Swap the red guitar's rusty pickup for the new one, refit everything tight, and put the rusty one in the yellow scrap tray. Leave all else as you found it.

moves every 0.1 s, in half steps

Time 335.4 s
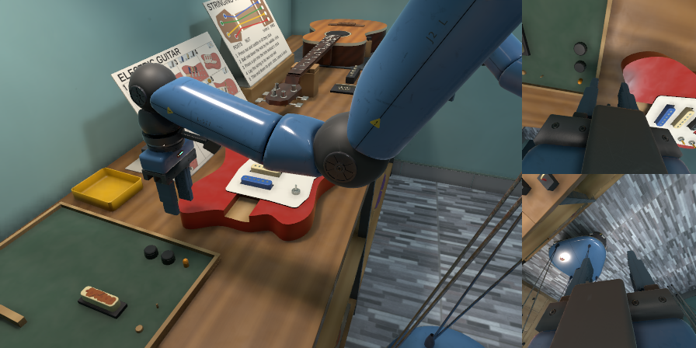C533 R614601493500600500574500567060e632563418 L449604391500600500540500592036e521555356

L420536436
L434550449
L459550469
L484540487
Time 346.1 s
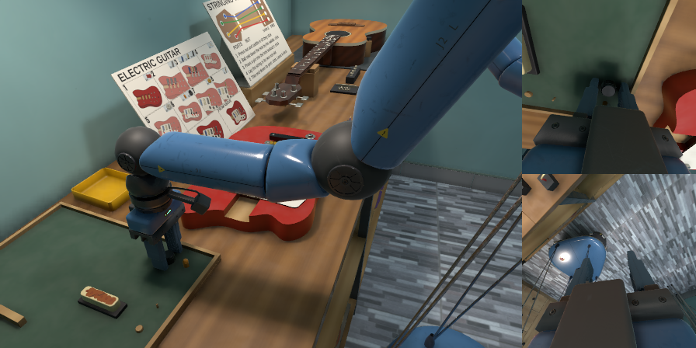C533 R614601493500600500574500567060e632563418 L445623377500600500540500592036e520555351

hold
hold
L500498500500500500464
hold
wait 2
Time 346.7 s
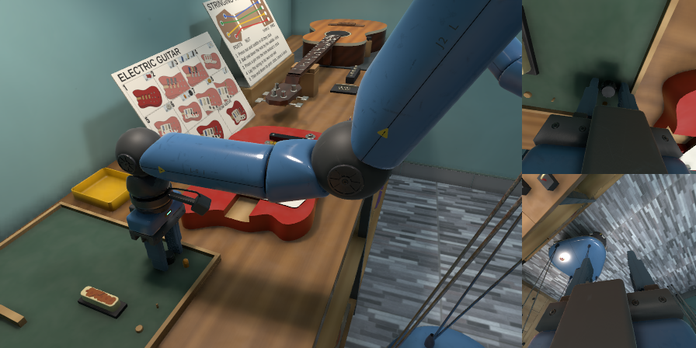C533 R614601493500600500574500567060e632563418 L446623377500600500540500592036e520555351

hold
hold
hold
hold
L500488500
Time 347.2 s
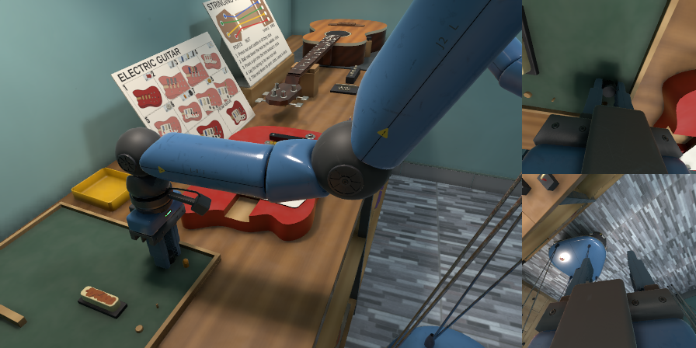C533 R614601493500600500574500567060e632563418 L446623377500600500540500592024e520555351

L500472500
L505450502
L513428510
L533416528
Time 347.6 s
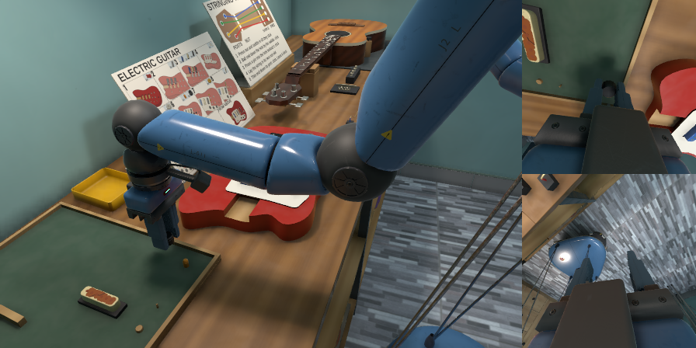C533 R614601493500600500574500567060e632563418 L447610379500600500539500592024e522556351

L556414546
L578434563
L591460573
L597480579
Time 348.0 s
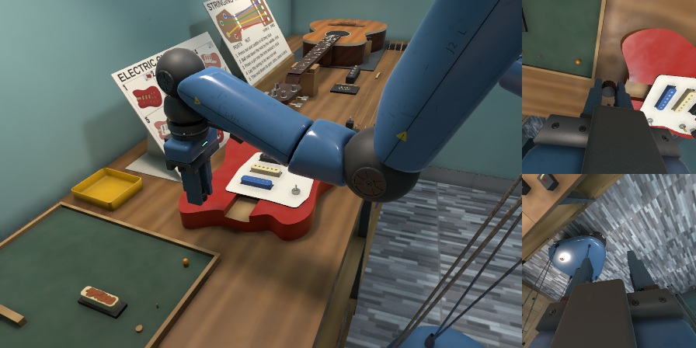C533 R614601493500600500574500567060e632563418 L462598391499600500539501592024e530558353

L600492580
L600500580
L598500581
L601500582
